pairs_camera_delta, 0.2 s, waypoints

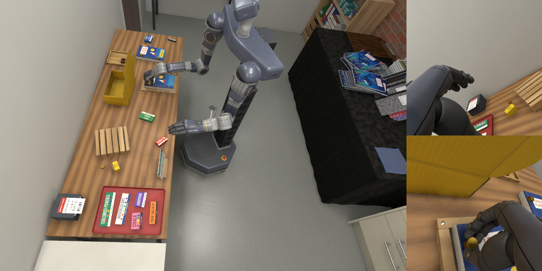R -396 -385 1668, -14 52 85, -77 -59 24, 11, tips 15 35 124, 25 60 125, 5 62 125, -10 40 61, -21 40 55. L -122 -20 1167, -68 43 59, 72 28 63, 96, tips 15 12 123, 21 -106 124, 4 -106 125, -13 -107 122, -28 -104 102. Base. Camera 1322, 14 -51 -85

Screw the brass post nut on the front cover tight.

R: position x=+0 y=-1 z=+1 rotation rx=-1.7 ry=+6.2 rz=+10.1 grip=-11 thumb thumb_x=+3 thumb_y=+28 thumb_z=-13 index index_x=-3 index_y=-13 index_z=-5 middle middle_x=+0 middle_y=-17 middle_z=-8 ring ring_x=+0 ring_y=+0 ring_z=-2 little little_x=+0 little_y=+0 little_z=-1 | L: position x=+0 y=+0 z=+0 rotation rx=-0.1 ry=+0.0 rz=+0.0 | base forward=+0 left=+0 turn_left=+0.0
